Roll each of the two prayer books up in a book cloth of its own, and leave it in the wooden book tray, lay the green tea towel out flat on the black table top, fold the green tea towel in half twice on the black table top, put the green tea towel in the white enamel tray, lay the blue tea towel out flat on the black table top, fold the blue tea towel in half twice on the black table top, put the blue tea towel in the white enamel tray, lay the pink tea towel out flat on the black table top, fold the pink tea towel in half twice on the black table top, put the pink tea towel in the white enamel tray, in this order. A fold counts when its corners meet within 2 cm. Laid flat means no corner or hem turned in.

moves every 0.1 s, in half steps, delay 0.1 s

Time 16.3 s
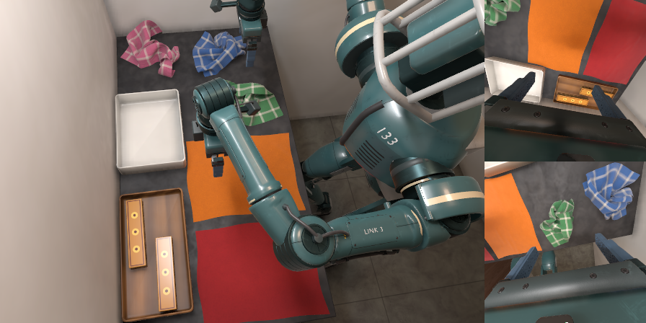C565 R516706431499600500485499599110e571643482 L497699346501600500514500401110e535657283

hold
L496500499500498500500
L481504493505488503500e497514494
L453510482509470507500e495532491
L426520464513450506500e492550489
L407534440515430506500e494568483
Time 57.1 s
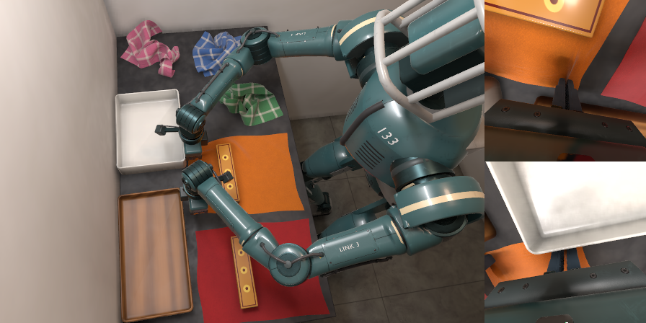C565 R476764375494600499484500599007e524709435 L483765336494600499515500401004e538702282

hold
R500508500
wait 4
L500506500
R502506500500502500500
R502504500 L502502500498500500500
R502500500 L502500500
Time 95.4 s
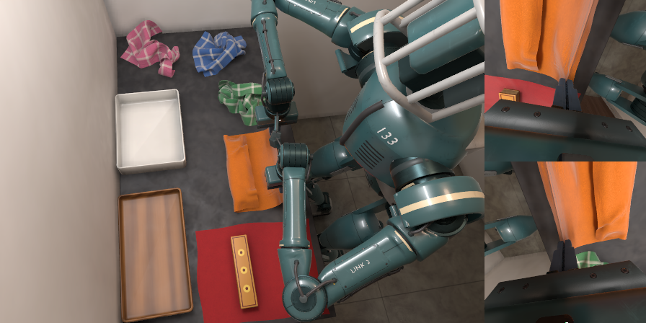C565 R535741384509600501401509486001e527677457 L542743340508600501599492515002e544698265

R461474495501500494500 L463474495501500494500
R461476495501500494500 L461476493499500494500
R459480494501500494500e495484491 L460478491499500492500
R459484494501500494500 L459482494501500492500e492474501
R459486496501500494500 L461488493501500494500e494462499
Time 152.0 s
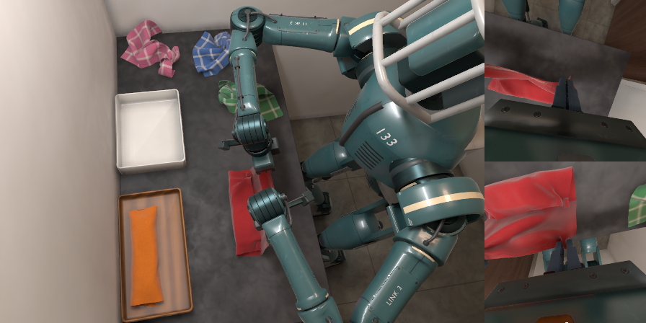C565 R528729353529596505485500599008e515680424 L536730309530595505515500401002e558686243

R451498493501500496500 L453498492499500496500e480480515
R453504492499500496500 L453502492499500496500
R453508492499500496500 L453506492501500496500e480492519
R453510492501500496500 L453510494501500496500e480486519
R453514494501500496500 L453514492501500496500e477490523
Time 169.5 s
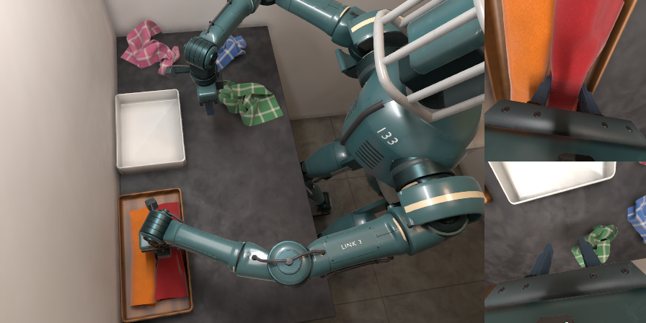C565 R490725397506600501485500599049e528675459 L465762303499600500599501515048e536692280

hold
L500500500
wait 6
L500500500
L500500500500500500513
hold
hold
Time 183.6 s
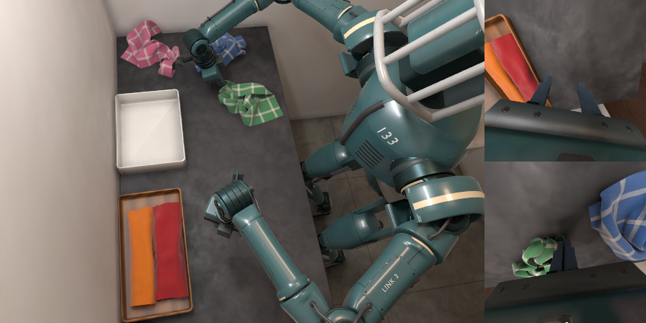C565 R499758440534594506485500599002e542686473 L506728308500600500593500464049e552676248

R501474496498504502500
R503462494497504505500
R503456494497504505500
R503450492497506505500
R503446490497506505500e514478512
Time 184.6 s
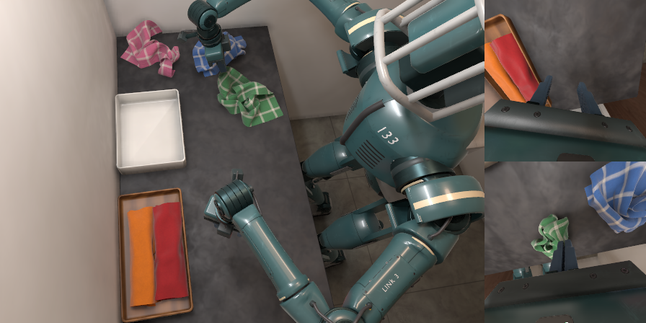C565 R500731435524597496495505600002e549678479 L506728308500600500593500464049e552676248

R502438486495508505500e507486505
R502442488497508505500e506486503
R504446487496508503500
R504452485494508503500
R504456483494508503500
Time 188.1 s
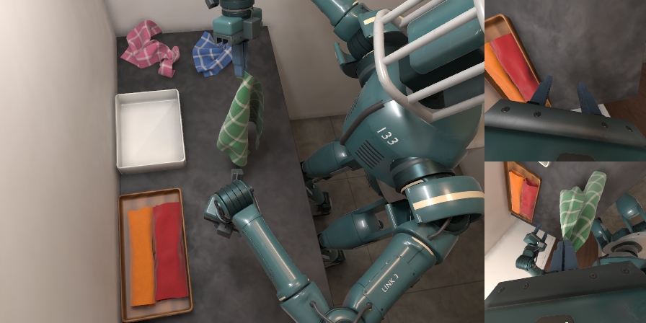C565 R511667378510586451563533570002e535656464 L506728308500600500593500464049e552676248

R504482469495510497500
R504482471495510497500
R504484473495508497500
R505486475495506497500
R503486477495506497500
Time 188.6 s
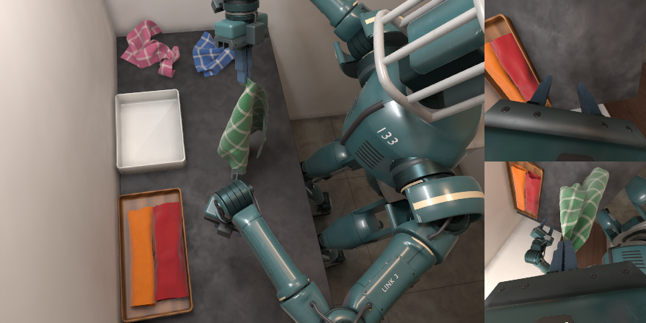C565 R512662370509584446570533563002e533653460 L506728308500600500593500464049e552676248

R503488479495508497500
R504488481495506497500
R502490484498504498500
R502492488498504498500
R503494490498504498500
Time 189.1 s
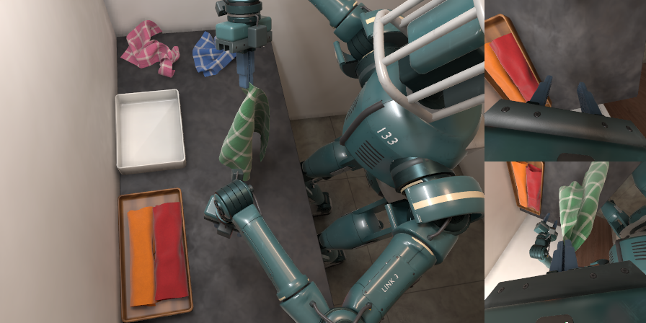C565 R513660366508582443574533559002e532652457 L506728308500600500593500464049e552676248

R501496494
hold
hold
hold
hold
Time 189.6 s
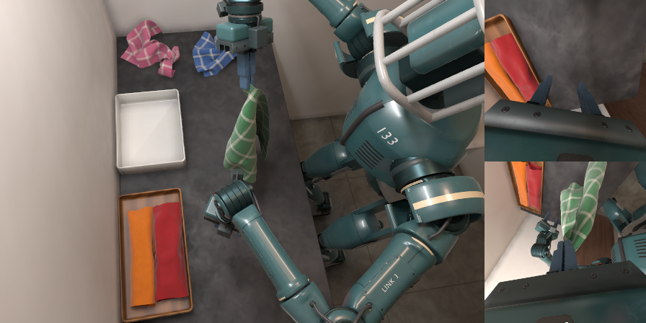C565 R513659365508582443574533558002e531651457 L506728308500600500593500464049e552676248

hold
hold
hold
hold
hold
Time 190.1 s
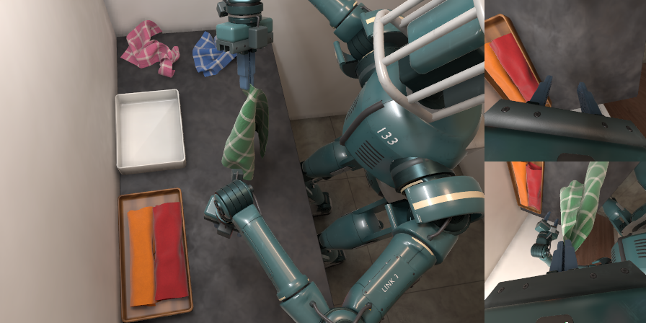C565 R513659365508582443574533558002e531651457 L506728308500600500593500464049e552676248

hold
hold
hold
hold
hold
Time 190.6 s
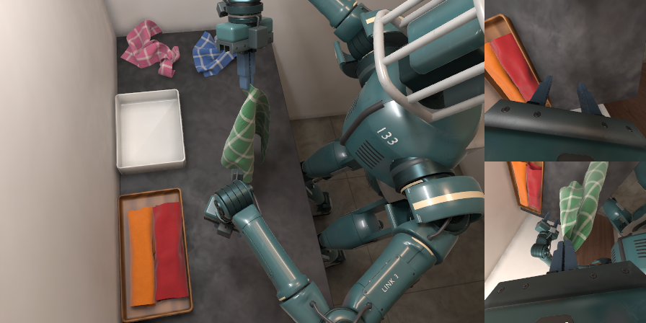C565 R513659365508582443574533558002e531651457 L506728308500600500593500464049e552676248

hold
hold
hold
hold
hold
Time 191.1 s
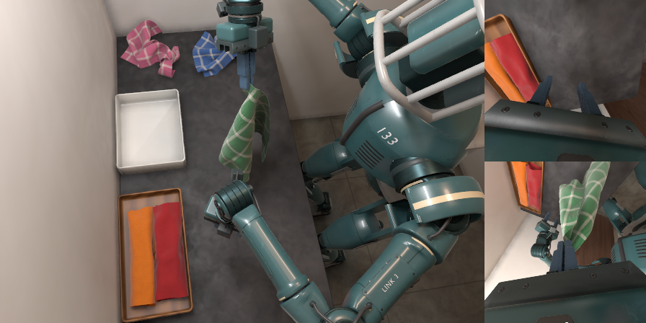C565 R513659365508582443574533558002e531651457 L506728308500600500593500464049e552676248

hold
hold
hold
hold
hold
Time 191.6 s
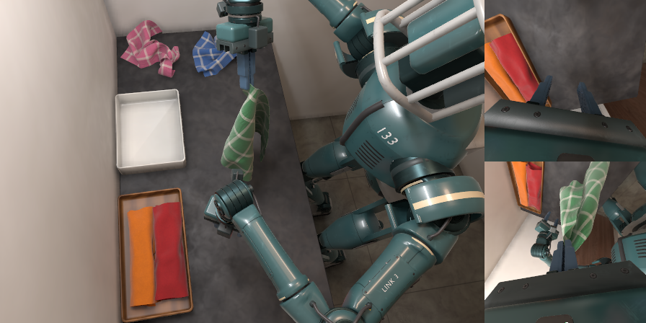C565 R513659365508582443574533558002e531651457 L506728308500600500593500464049e552676248

hold
hold
hold
hold
hold
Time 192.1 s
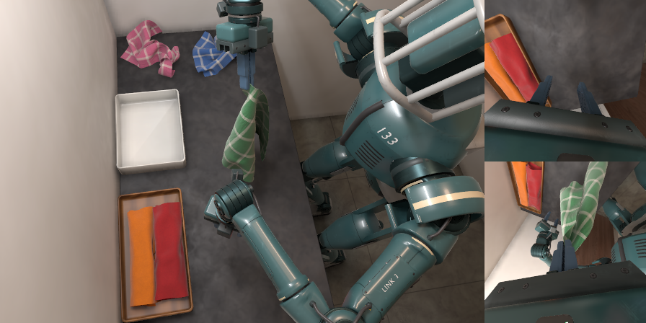C565 R513659365508582443574533558002e531651457 L506728308500600500593500464049e552676248

hold
hold
hold
R498498502 L499504510504498501500
R495498505 L500508518508496503500
R493500509 L501512524511494505500
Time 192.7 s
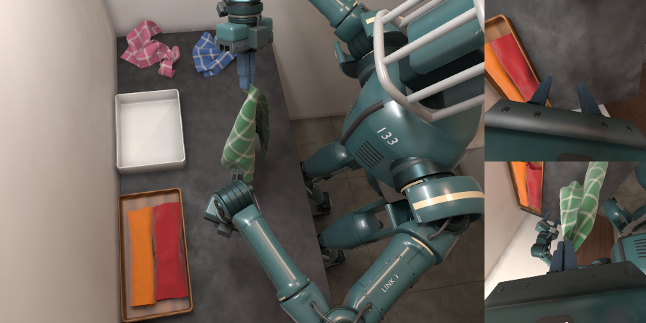C565 R513659365508582443574533558002e531651457 L506728310499600502594502465049e552677248

R493502511 L502514528513492506500
R491500511 L501516534515490506500
R489498512 L501516536517490508500
R489500512 L501516538519488507500
R490500514 L501516540521488507500
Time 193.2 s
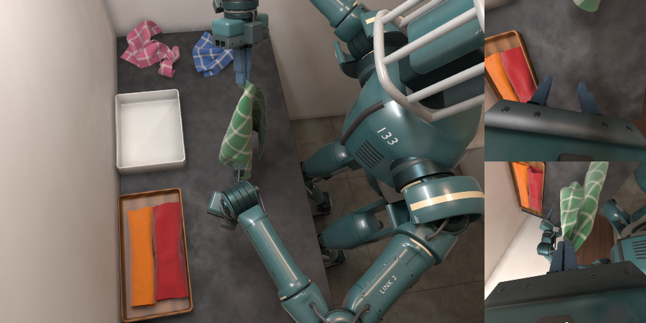C565 R510659368508582443574533558002e532652458 L507732318492599515596512473049e553682247

R488500516 L501518540521488507500
R486500516 L501516540521488507497
R486500516 L501514540521490505500
R484500518 L503512540521490505500e506516497
R483500523 L503508538519490505500
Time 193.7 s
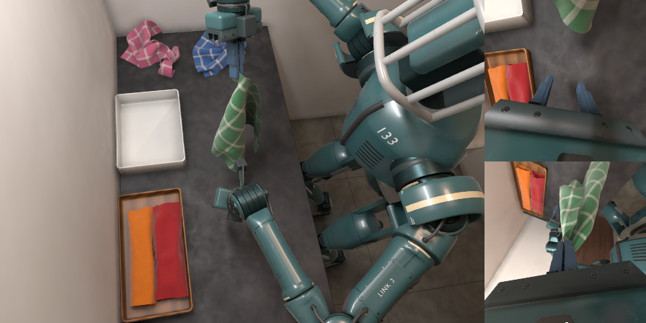C565 R506659373508582443574534558002e533654460 L507737330483592534597522489046e555687247

R481500523 L503504534519490505500
R481500523 L502502530519490504500
R481500523 L504502528519492504500
R483500523 L504500528517492504500
R483500521 L502500526516492502500
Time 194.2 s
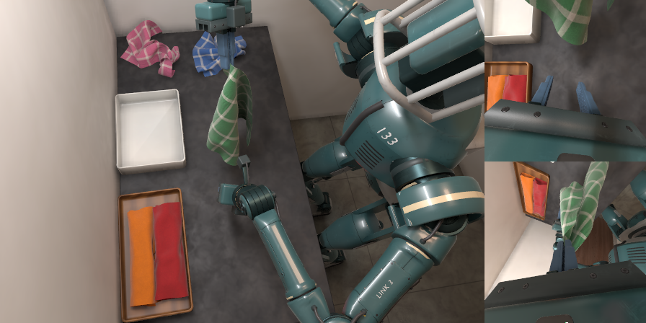C565 R502659379508582443574533558002e533655461 L508738338477585546597526501046e556692246

R483500521 L504500528516494502500
R484500518 L504500526516494502500
R488500516 L504500526516494502500
R490500514 L504498526516492502500
R491500511 L506498525516492502500
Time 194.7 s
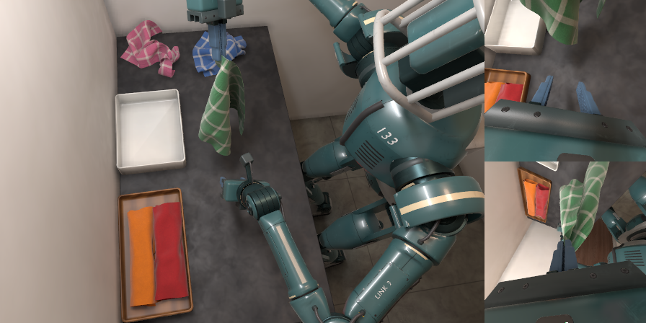C565 R497659384508582443574533558002e534656462 L509737346471576558596526512046e558697246

R491500509e502496502 L505498524516494502497
R493500509e505494503 L505500524516494502497
R493500509 L503498522516494502500
R493500507 L505498522516494502500
R495500507 L507498521518494502500
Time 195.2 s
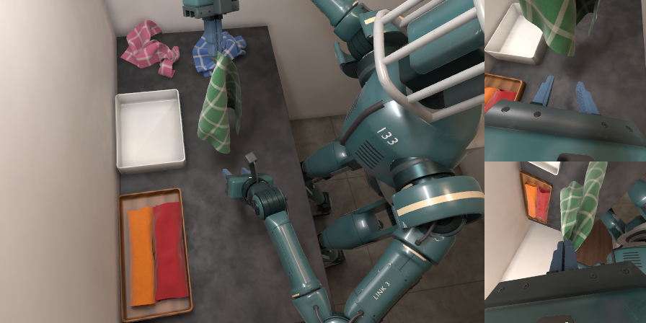C565 R496659386508582443574534558002e534655463 L510737352467567566594526521043e560703247

R497500505 L507498521518496502500
R495498505 L507498519518496500500
L507496519518494500500
R498500502 L509496519520494501500
L511492521522494501500
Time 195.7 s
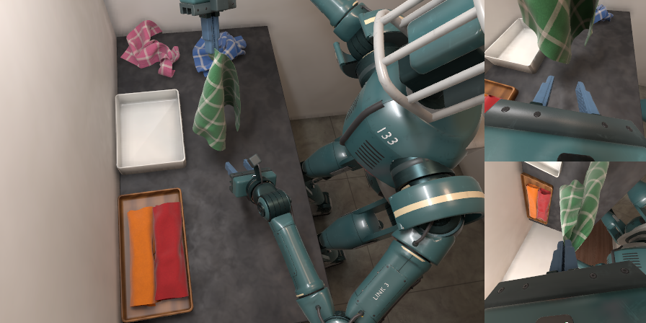C565 R494659387508582443574533558002e534655463 L512736357463555575593521530043e564710248

L513490520524494499500
L513488520524494499500
L513488520524494501497
L513486520526496500500
L515486518526496498500e523530507
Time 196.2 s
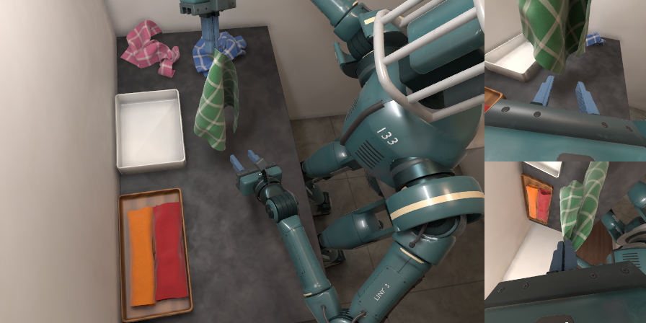C565 R494659387508582443574533558002e534656463 L516732364458535584591512540040e571719249

L514488516524496499500
L514488516522498499500
L510488515520498499500
L510490513516498500500
L508492511512498500500
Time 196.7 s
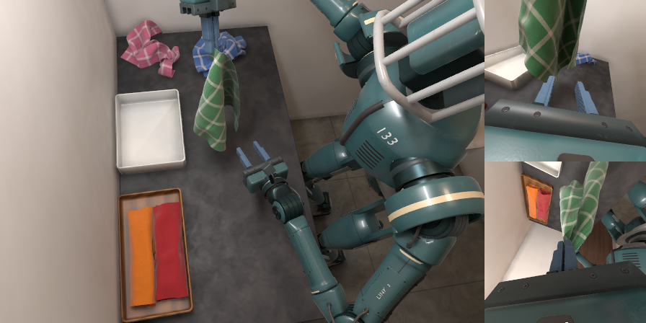C565 R494659387508582443574533558002e534656463 L518729367456519588590503544040e576727252

L507494507510500499500
L503496504506500499500
hold
hold
hold
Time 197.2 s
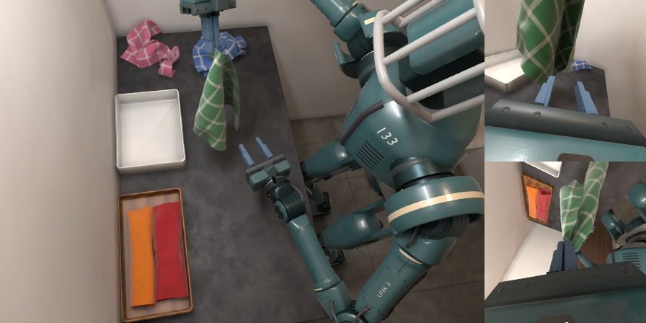C565 R494659387508582443574533558002e534656463 L520728369456514589590500544040e578729253

hold
hold
hold
hold
hold
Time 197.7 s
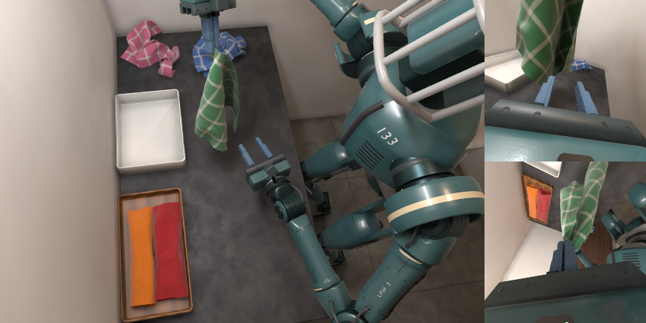C565 R494659387508582443574533558002e534656463 L520728369456514589590501544040e578729253

hold
hold
hold
hold
hold
L497502506
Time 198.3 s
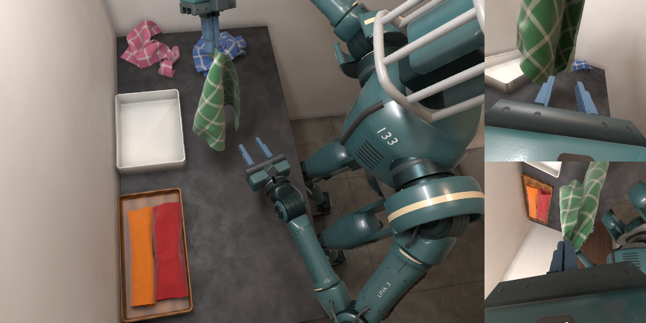C565 R494659387508582443574533558002e534656463 L519728369456514589590501544040e578729253

L492504515500500500497
L489506522
L487506524
L485506526
L486506528
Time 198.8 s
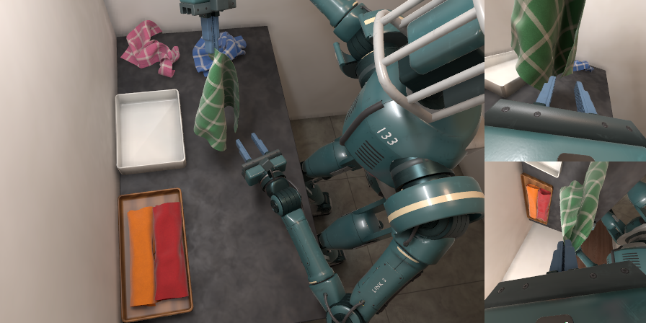C565 R494659387508582443574533558002e534656463 L516729374456514589590501544037e575732259

L487504526
L489504524500500500497
L491502521
L491504521500500500496
L491502521
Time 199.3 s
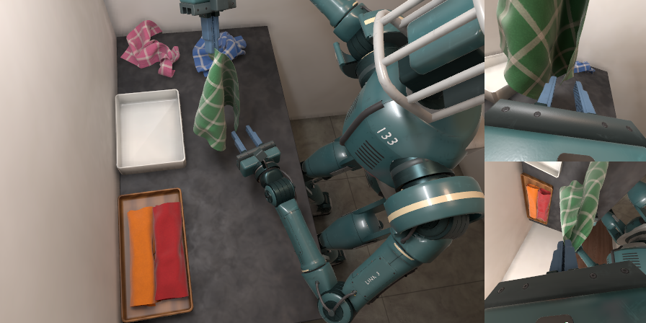C565 R494659387508582443574533558002e534656463 L513730381456514589590501544033e571734266

L493502519500500500497
L496500513e491500511
L497502508e495498507
Le499500504
hold
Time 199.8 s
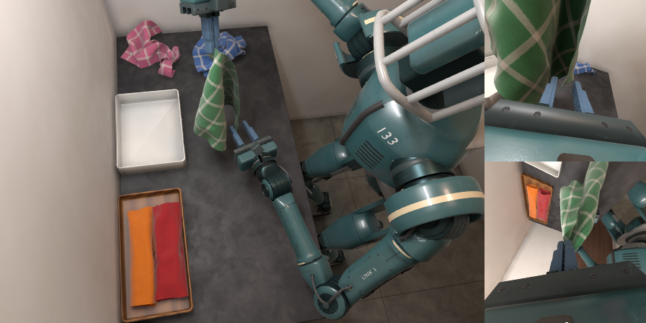C565 R494659387508582443574534558002e534655463 L512731384456514589590501544030e570735269

L500500500
L500498500500500500470
hold
L500500500
hold
hold
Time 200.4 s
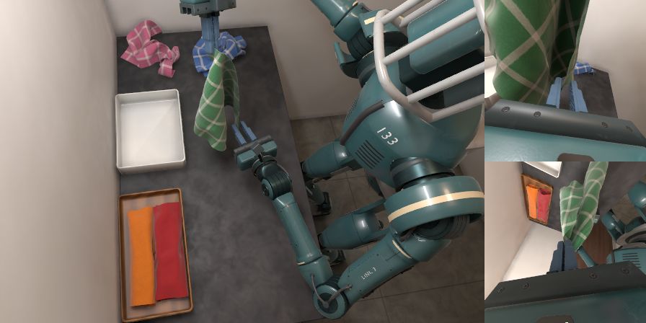C565 R494659387508582443574533558002e534656463 L512731384456514589590501544003e570735269

hold
hold
hold
hold
hold
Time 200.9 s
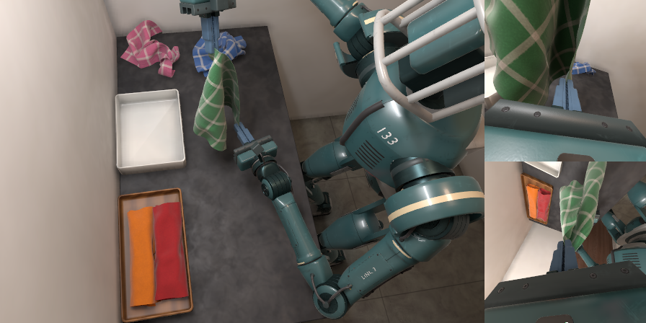C565 R494659387508582443574534558002e534656463 L512731384456514589590501544002e570735269

hold
hold
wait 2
R502500502 L501498496498500498500
R505500503502502498500 L505496493
R505498505 L507494491496500499500
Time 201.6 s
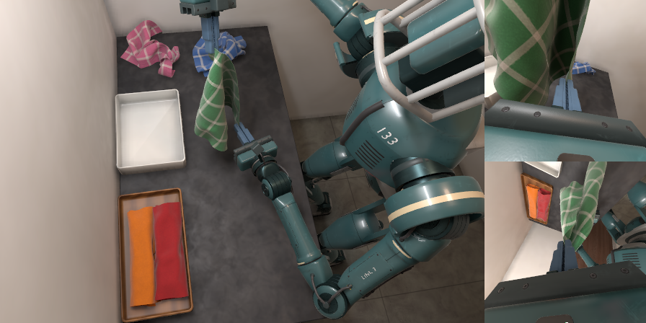C565 R495659388508582443575533558002e534656463 L513730384456515589590501544002e570734268

R505498505502502498500 L507496489494500497500
R507498505501502496500 L508494487494502497500
R509498505501502496500 L510492485494502497500
R509498507501502496500 L510490484492502497500
R511498509503504495500 L510492483492502497500
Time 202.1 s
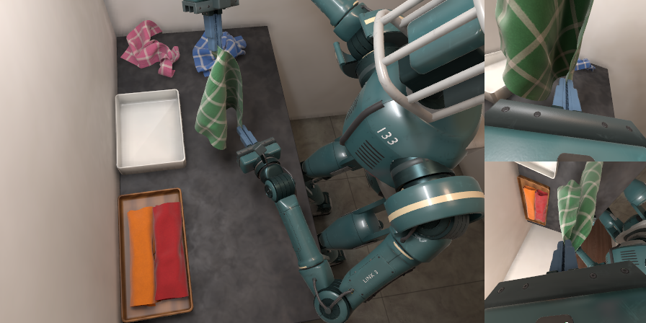C565 R496659389509583444576530557002e535655464 L515729380458521588590501543002e569732264

R511500509503504495500 L511490480491502495500
R511500509503504495500 L513488480491502495500
R511500509503504495500 L513488480489502495500e489474477
R513500508503504495500 L515488480487502496500
R513500508503504495500 L515488478487502496500
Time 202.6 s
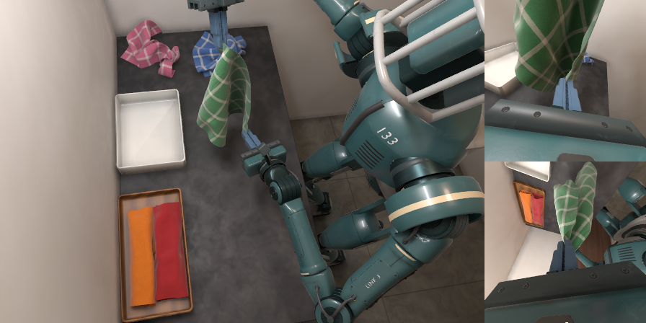C565 R500659392511584447579525555002e537655465 L518726375460531586591501541002e567726259

R516500510503504495500 L515486476489504495500
R515502510503504494500 L515484476487504494500
R516502510503504494500 L517484475487504494500
R517504510503504494500 L517484475487502494500
R519504509505504493500 L519482475487504494500
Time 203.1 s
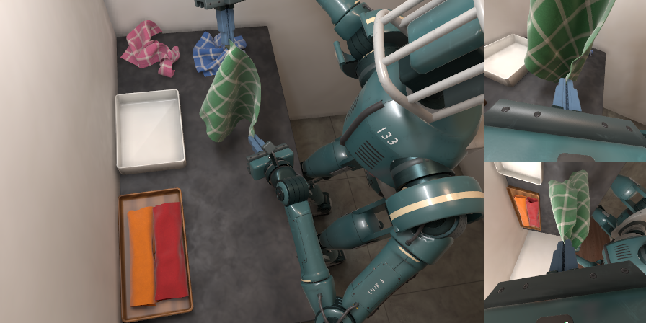C565 R504659394513585449583519553002e539655467 L523722368465544583592501538002e565718253

R517504510505506493500 L519482475485504494500
R517506510505506493500 L519484473485504494500
R519508509505506493500 L519484473485504492500
R519510509503506494500 L519482473485504492500
R521510509503504494500 L517482475485506492500
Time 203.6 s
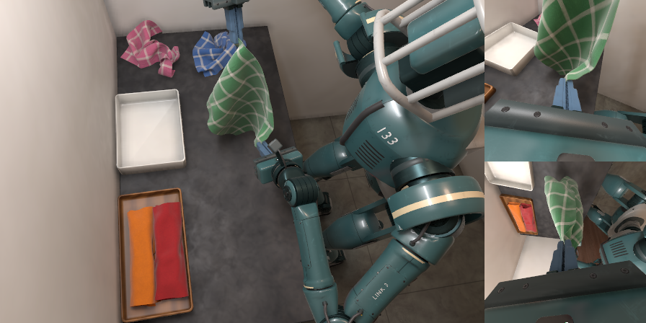C565 R509661397516586452586512549002e541656470 L528718361471556577594500535002e562709249

R521512507505504493500 L519482475485506492500
R521512507505506493500 L519482473485506492500
R521512507505506493500 L519482473485504494500
R521514507505506493500 L519484475485504492500e491462491
R521516507505506493500 L519484475485506492500
